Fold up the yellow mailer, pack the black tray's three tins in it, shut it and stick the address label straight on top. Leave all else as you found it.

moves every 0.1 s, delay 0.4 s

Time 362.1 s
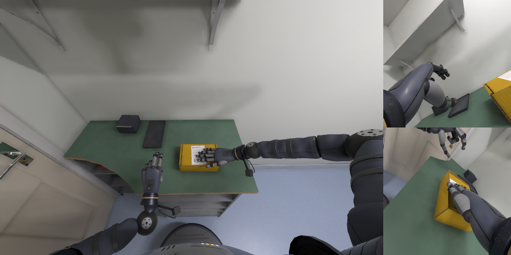C547 R530662329477597504404477516033t555604575i527646594m504657597r482647595l459625583e612567293 L462634319499543591501591457060t515491624i524416625m506416626r490460566l478461559e393620228 E498547

R499493492499500498500m501494506r501497503
R499503492m500499501r500501498
R500510494m500503497r499503497
R500512498
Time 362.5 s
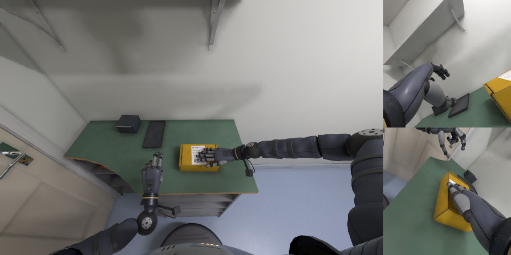C547 R529661329478597504404477517031t555604575i527645596m504654601r482645597l459625583e612566293 L462634319499543590501590457060t515491624i524416625m506416626r490460566l478461559e393620228 E498547

R500509499m501500500
Rm501498503r500499501
R499504500r500498502
Ri500499501m502496505
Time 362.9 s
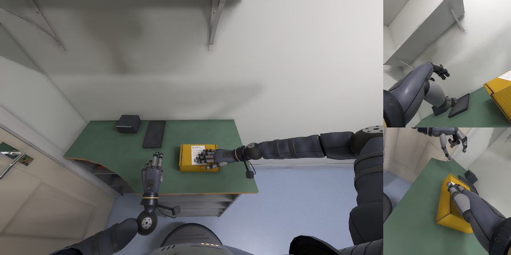C547 R529661326479598504404478517029t555604575i527643597m503653602r483644598l459625583e613565293 L462634319499542591501591458060t515491624i524416625m506416626r490460566l478461559e393620228 E498547

Rm502497504r500497503
Rm501496505
R500501500i500499502m501495506
R504485500m501494507r500497504
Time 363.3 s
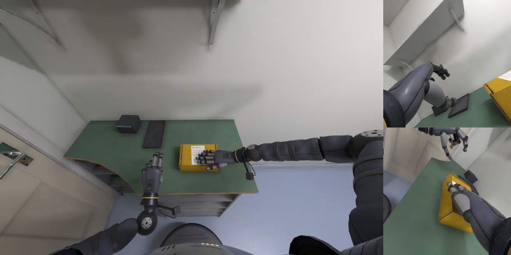C547 R529662326477597504404477517032t555604575i527644596m504656598r482646595l459625583e613567292 L462634319499542591501591458060t515491624i524416625m506416626r490460566l478461559e393620228 E498547

R511468500499501498500
R525467500500502498500i500500499m501498501r500500501
R538478498500503499500i500501498m500502498r500501499
R545487496499504500500i500501499m499503497e526491465
R547490496499505500500m499502498r500501499e527499458
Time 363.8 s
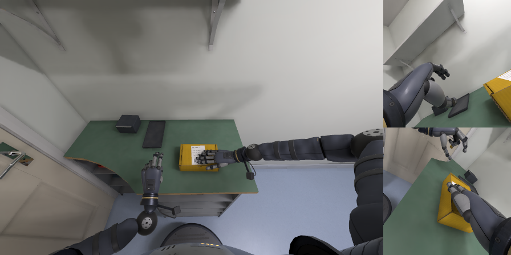C547 R530660325478597504404478517029t555604575i527643597m505653603r482644598l459625583e614564292 L462634319499543590501590457060t515491624i524416625m506416626r490460566l478461559e393620228 E498547

R547491497500505500500i500499501e524504456 L500500500
R547492497500504500500i500500499e520506457
R547493497500504499500i500500499e516506459
R545493497500504499500i500500499
